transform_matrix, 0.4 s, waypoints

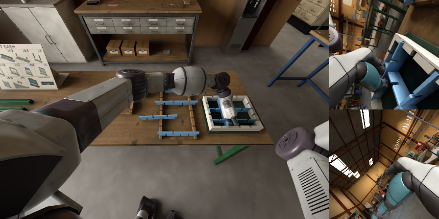R 513 -531 1575, 75 -64 15, -66 -69 30, 119, tips 21 -14 152, 30 130 154, 6 130 155. L 678 -190 806, 19 -58 -79, 92 38 -5, 1, tips 21 -48 153, 33 -69 154, 9 -69 154. Base. Head 24 55. Camera 185 29 1426, 53 23 -82, 41 -91 0
right matrix: 0.089 -0.655 0.750 0.513 0.326 -0.692 -0.644 -0.531 0.941 0.302 0.152 1.575; gripper: 0.119; thumb: 0.021 -0.014 0.152; index: 0.030 0.130 0.154; middle: 0.006 0.130 0.155
left matrix: -0.331 0.923 0.195 0.678 0.717 0.380 -0.585 -0.190 -0.614 -0.054 -0.787 0.806; gripper: 0.001; thumb: 0.021 -0.048 0.153; index: 0.033 -0.069 0.154; middle: 0.009 -0.069 0.154
base: 0.000 0.000 0.000
head: 0.418 0.958

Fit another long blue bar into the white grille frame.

left matrix: -0.330 0.923 0.195 0.678 0.716 0.380 -0.585 -0.190 -0.615 -0.053 -0.787 0.801; gripper: 0.000; thumb: 0.022 -0.062 0.148; index: 0.032 -0.062 0.152; middle: 0.008 -0.061 0.150
